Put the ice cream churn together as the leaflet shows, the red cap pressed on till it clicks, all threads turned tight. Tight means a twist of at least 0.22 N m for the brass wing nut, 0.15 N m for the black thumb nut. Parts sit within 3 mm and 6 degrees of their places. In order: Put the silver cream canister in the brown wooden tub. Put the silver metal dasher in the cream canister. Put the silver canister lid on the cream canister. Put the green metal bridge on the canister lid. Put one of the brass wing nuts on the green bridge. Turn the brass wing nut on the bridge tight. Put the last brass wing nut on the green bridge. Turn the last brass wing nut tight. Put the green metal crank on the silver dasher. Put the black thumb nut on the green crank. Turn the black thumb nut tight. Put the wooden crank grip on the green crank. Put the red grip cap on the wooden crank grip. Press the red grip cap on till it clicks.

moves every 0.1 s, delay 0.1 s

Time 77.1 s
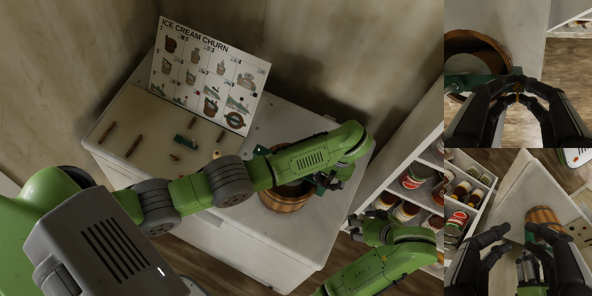C565 R591774326491589545402500479022t518481647i518519647m482519647r482481647e536749262 L573785360500600500577500436000t519506645i518493646m482493646r482506646e500721333

L497501500500556500500t500478486i499535476m499534477r499466477
Re501498501 L497501500500544500500t500492496i500513494m500513494r500487494e501499501
L497500500500528500500t500501500i500500501m500500501r500500501
L497495500500504500500t500501500i500499500m500499500r500501500
L498489500500481500500t500501500i500499500m500498500r500501500
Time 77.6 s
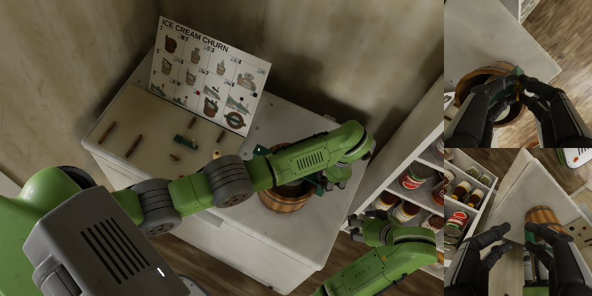C565 R591774326491589544402500479022t518481647i518519647m482519647r482481647e536749261 L573784360500600500523500403001t519508646i518491647m482492647r482508647e500721333

L498485500500460500500t500501499i500498499m500499499r500501499
L498485500500446500500t500504499i500494500m500496499r500507499
L497490499500440500500t500506500i500494500m500494500
L497495499500440500500m500495500r500506500
L497498500500440500500
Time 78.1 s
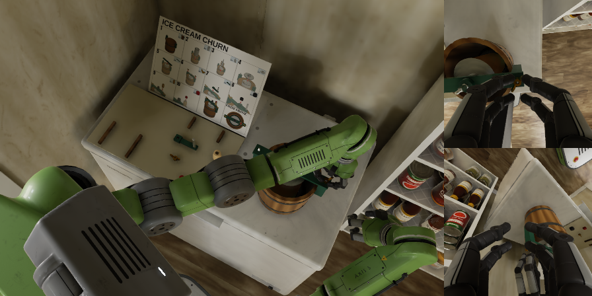C565 R591774326491589545402500479022t518481647i518519647m482519647r482481647e536749261 L573779360500600500588500453011t519514646i518486646m482486646r482513646e500721333

L497499501500439500500i500498500m500499500
L497499500500439500500
L497499500500439500500
L497499499500439500500
L497499500500439500500t500501500r500501500
